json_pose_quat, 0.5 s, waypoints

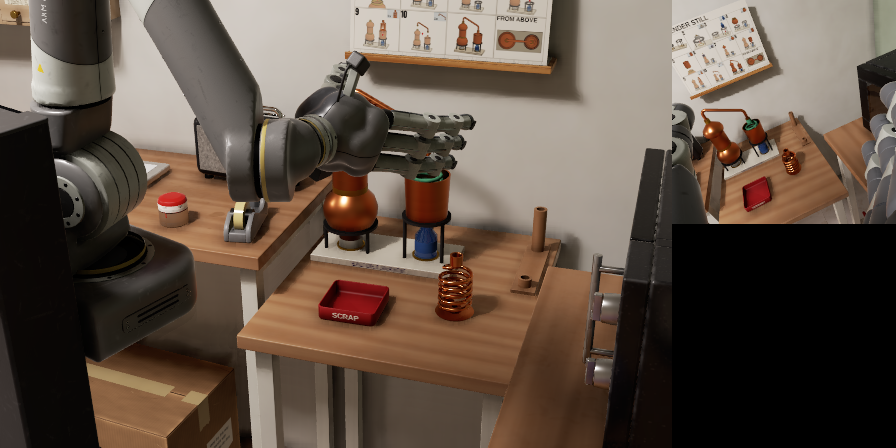R 339 -285 559, 100 7 -7, 4 -93 -36, 152, tips 0 -92 176, 30 90 178, 0 90 178, -30 90 178. Base. Camera -620 -954 939, 71 57 -42, 62 -78 -2
{"arm": {"position": [0.339, -0.285, 0.559], "rotation": [0.150, -0.723, 0.109, -0.666], "gripper": 0.152, "thumb": [0.000, -0.092, 0.176], "index": [0.030, 0.090, 0.178], "middle": [0.000, 0.090, 0.178], "ring": [-0.030, 0.090, 0.178]}, "base": [0.000, 0.000, 0.000]}

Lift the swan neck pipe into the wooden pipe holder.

{"arm": {"position": [0.340, -0.285, 0.559], "rotation": [0.150, -0.723, 0.109, -0.665]}, "base": [0.123, -0.008, -0.130]}
